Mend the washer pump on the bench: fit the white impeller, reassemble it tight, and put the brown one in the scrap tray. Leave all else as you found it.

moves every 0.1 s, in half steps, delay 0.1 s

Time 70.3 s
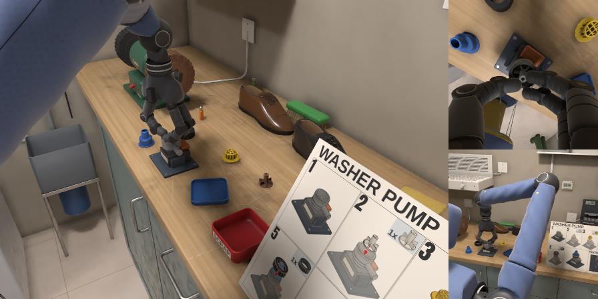C532 R462617455500600500586500449002t500486659i515513660m485509659e472501349

hold
R497498501
R498496499
hold
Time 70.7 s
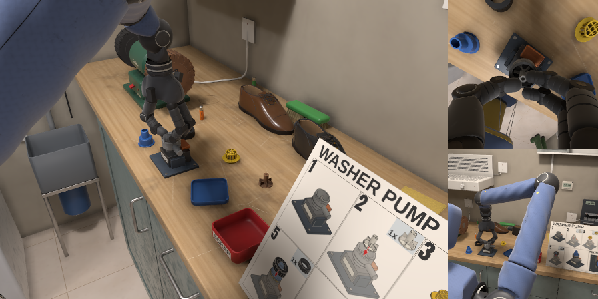C532 R462617455500600500586500449002t500486659i515513660m485509659e472500348

R497496501
R496494500
hold
R496498500
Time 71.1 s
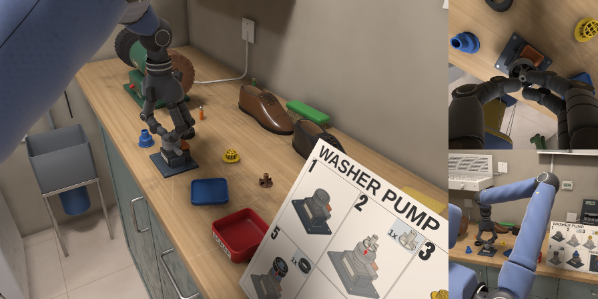C532 R462616455500600500586500449002t500486659i515512660m485509659e472500348

R497500501
R497500501
R497500501
R497502501
R497502501
R497502501
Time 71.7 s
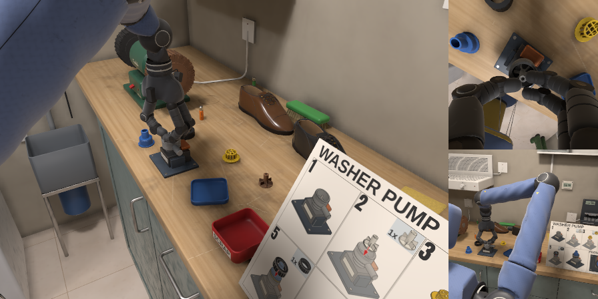C532 R462617455500600500586500449002t500486659i515513660m485509659e472500348

R496500500
R495498502
R496496503
R497498501
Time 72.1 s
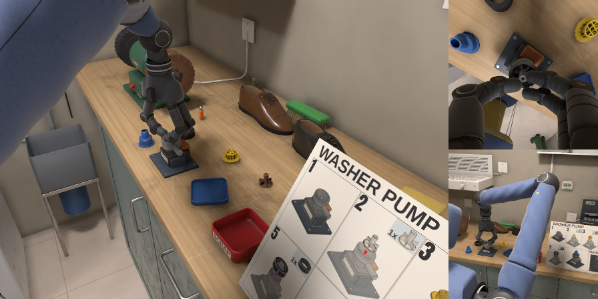C532 R462617456500600500586500449002t500486659i515513661m485509659e472500349

R497500501
R497502501
hold
R497502501
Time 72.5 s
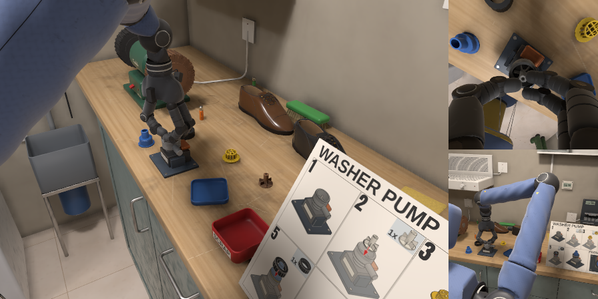C532 R462617456500600500586500449002t500486659i515513661m485509659e472501349

R496500503
R497498501
hold
hold
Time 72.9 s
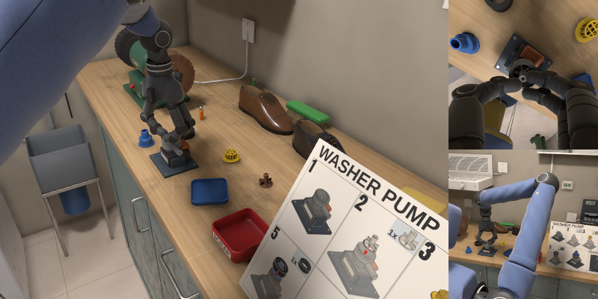C532 R462617456500600500586500449002t500486659i515513661m485509659e472501349

R497500501
hold
R499500502
R499498502
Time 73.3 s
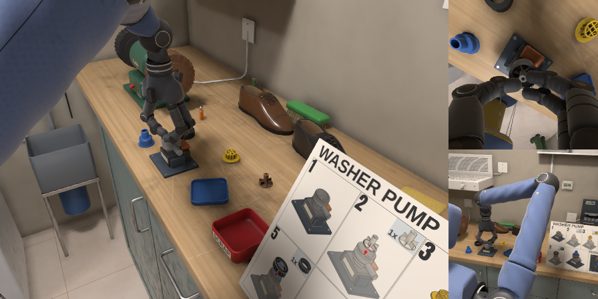C532 R462617456500600500586500449002t500486659i515513661m485509659e473501349

R498498499
hold
hold
R497500501
